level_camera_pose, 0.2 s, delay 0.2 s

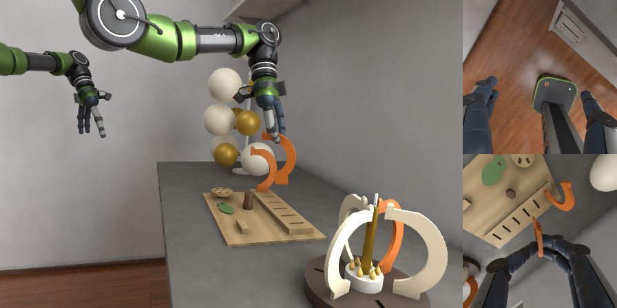R 119 99 772, 32 92 23, 24 -31 92, 0, tips 0 -9 144, 12 8 146, -12 8 146. L -470 153 1064, 9 99 6, 73 -2 -68, 126, tips 0 75 145, 12 -74 147, -12 -74 147. Camera 1098, 1 19 98, 100 -5 0
R530525443532592523524469592000t500500500i500500500m500500500 L382538516509599506573498432126t500500500i500500500m500500500

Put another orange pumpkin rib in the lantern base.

R531526423548585522577447536000t500522488i500482492m500482491
